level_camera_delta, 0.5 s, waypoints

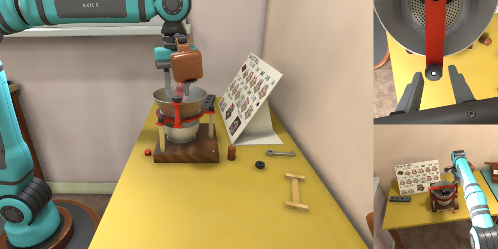R -30 221 674, 0 100 0, 98 0 21, 40. Base. Camera 455, -1 43 90, 100 2 0

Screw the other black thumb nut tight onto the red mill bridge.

R587487485500425501504 B499500500
